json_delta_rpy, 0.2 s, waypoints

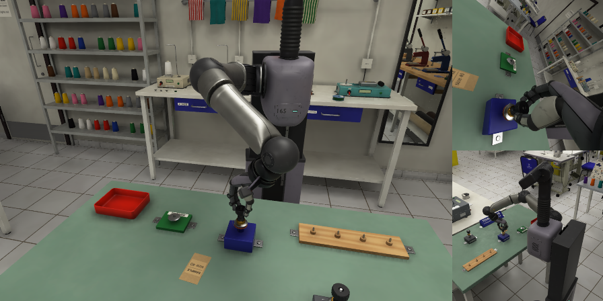R 489 -153 102, 0 0 -100, -78 -62 0, 20, tips 13 22 104, 20 55 105, 5 55 105, -8 35 48. Base. Camera 1029 -160 501, -91 -5 -42, -5 100 0

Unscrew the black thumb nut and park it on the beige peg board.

{"arm": {"position": {"x": 0.2, "y": -0.3, "z": 1.6}, "rotation": {"roll": 0.0, "pitch": 0.2, "yaw": 38.0}, "grip": 0.07, "thumb": {"thumb_x": 0.6, "thumb_y": 11.3, "thumb_z": -3.2}, "index": {"index_x": -1.2, "index_y": -6.8, "index_z": -1.8}, "middle": {"middle_x": 0.2, "middle_y": -4.8, "middle_z": -2.0}, "ring": {"ring_x": 0.0, "ring_y": -1.0, "ring_z": 0.9}}, "base": {"forward": 0.1, "left": -0.1, "turn_left": 0.0}}
